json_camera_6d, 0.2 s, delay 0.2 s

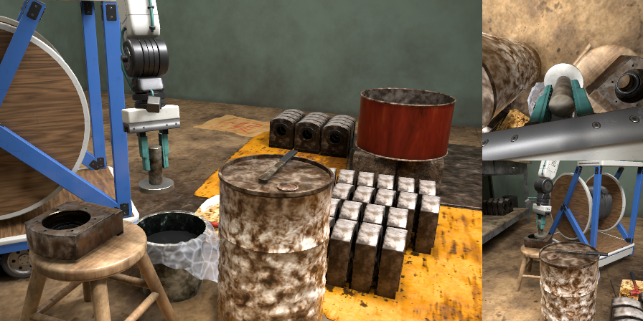R -185 6 1029, 6 98 19, -87 14 -47, 30. Camera 807, 2 -95 -32
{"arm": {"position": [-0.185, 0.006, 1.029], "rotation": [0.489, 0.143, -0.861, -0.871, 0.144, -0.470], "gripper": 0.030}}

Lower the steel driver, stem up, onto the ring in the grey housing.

{"arm": {"position": [-0.279, 0.024, 1.025], "rotation": [0.368, 0.168, -0.914, -0.929, 0.103, -0.355], "gripper": 0.000}}
